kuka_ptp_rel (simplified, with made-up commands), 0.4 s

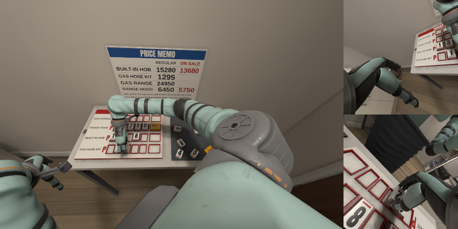R joints 49 35 -49 77 128 -109 -61, 423 -135 53, 0 0 -100, -71 70 0, 36, tips 12 15 104, 18 63 105, 3 64 105. L joints 26 -8 -21 131 57 -165 91, 396 82 218, 0 0 -100, -100 0 0, 81, tips 13 10 103, 18 -89 104, 3 -90 105. Torso joints 305. Base. Head -47 47. Camera 82 -59 631, 42 -50 -76, -73 -69 5

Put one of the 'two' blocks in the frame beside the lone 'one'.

R: PTP_REL {A1 -1.30, A2 -0.94, A3 0.12, A4 -1.37, A5 -2.44, A6 1.26, A7 -1.70}
R: GRIP(21.0)
R: SET_index({index_x 0.1, index_y -1.7, index_z 0.1})
